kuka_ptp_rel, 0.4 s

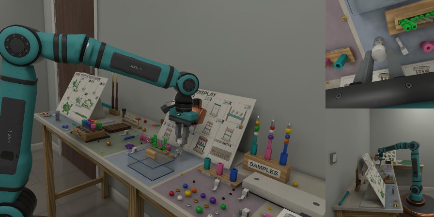R joints 33 4 102 0 74 -32, 585 -342 899, 0 0 -100, 2 100 0, 24. Base. Camera -104 -912 1233, 69 68 -23, 71 -70 5

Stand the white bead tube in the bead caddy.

PTP_REL {A1 -6.24, A2 -3.08, A3 -1.93, A4 0.39, A5 4.39, A6 6.17}
GRIP(0.5)
